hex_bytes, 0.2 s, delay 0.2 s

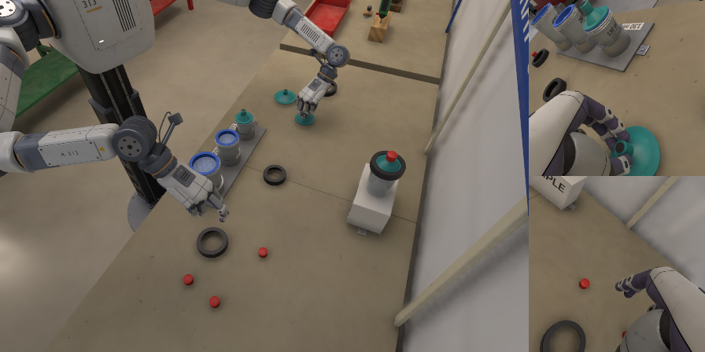R -150 639 422, 0 100 0, 92 0 -40, 96, tips 15 -10 124, 24 104 125, 6 105 126, -9 40 66, -21 39 59. L 149 791 936, 0 100 0, 80 0 60, 10, tips 15 -34 124, 24 -60 125, 6 -58 125, -10 -40 65, -21 -39 59. Base. Camera 1731, 0 78 63, 100 1 0

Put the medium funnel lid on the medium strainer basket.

8008008008008008000008008008008008008008008008008008008008008008008077A2736800800800FFF8008008007F58137FC7F68138018018007E38017F37E9800800800
